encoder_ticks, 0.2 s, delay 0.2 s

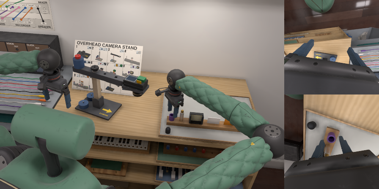R joints 107 39 -100 106 -78 88 -75, 746 -118 77, 0 0 -100, 64 77 0, 48. L joints 139 73 -100 141 128 -101 71, 393 300 237, 0 0 -100, 0 100 0, 110. Torso joints 473. Base. Camera -276 -446 966, 72 36 -59, 45 -89 2
3261,2496,916,3251,1165,3045,1196,48,3633,2876,912,3657,3507,893,2860,110,473,0,0,2048

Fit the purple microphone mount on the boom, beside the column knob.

3246,2497,902,3259,1147,3024,1200,48,3633,2877,912,3657,3508,893,2860,110,473,0,0,2048
